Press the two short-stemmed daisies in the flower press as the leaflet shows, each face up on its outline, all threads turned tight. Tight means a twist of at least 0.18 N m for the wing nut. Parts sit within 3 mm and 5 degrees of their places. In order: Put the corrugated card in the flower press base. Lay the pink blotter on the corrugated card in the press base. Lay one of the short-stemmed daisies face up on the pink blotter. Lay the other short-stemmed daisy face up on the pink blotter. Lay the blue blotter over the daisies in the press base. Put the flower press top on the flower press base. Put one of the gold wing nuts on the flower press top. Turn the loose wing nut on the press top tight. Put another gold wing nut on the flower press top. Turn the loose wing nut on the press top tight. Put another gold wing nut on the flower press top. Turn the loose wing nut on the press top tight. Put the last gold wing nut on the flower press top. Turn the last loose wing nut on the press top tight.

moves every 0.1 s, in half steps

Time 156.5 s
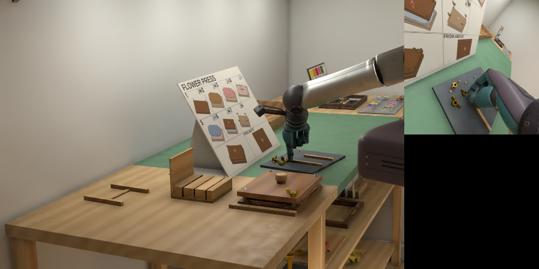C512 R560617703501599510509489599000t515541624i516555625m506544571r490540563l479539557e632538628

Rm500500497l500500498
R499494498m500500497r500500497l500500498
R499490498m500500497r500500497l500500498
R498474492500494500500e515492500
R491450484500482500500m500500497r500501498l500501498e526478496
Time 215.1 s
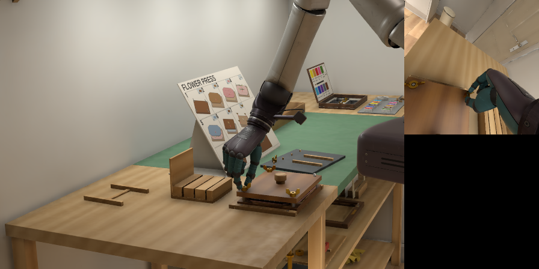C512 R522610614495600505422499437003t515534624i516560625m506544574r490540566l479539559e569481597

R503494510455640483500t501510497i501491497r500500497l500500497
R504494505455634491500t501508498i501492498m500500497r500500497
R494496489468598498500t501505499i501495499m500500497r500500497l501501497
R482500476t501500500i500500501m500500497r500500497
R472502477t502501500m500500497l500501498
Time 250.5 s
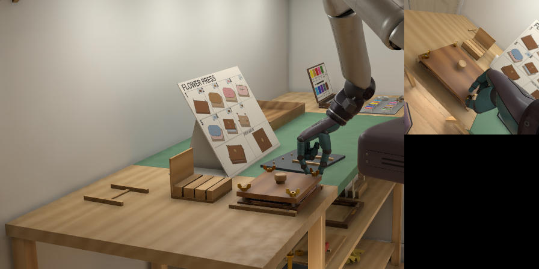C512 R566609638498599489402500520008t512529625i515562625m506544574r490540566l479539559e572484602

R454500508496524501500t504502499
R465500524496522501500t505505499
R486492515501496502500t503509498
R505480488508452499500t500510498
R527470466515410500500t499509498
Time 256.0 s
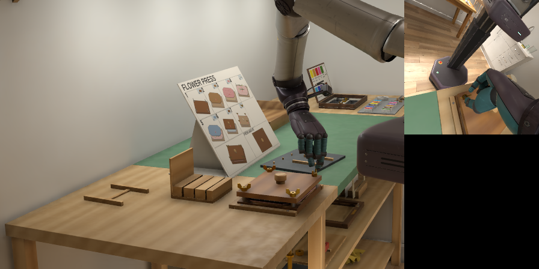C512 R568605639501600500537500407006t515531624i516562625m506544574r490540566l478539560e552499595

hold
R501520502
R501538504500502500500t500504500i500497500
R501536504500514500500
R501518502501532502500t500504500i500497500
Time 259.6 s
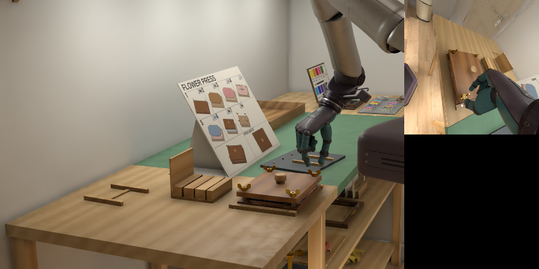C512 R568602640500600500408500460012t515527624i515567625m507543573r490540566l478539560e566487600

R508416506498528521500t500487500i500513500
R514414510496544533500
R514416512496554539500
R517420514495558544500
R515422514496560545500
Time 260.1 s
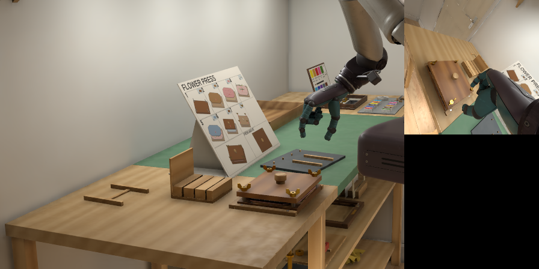C512 R569585642479598501403479488031t515515624i515579625m507543574r490540566l479539560e577476597

R514430512496556541500
R511442509496546533500
R508462504497530522500
R505478503498516513500
hold
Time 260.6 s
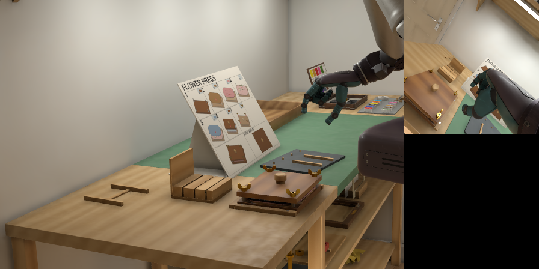C512 R570574644460591508411459517032t515514624i515579625m507543574r490540566l479539560e585470595

R502496499501502502500
hold
hold
hold
hold
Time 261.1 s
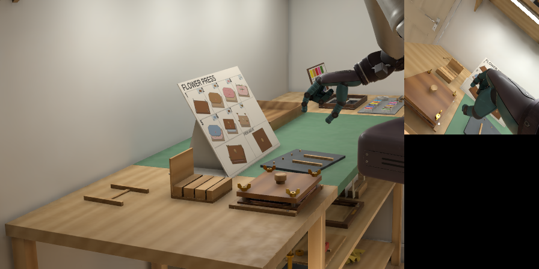C512 R570574644459591508411458518032t515514624i515579625m507543574r490540566l479539560e585470595

hold
hold
hold
hold
hold
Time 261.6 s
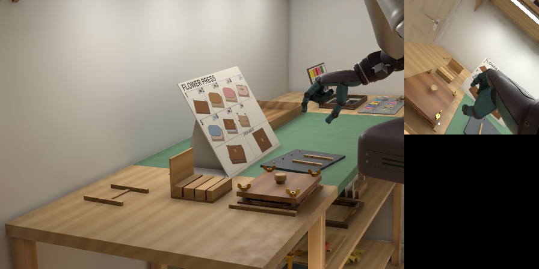C512 R570574644459591508411458518032t515514624i515579625m507543574r490540566l479539560e585470595

done
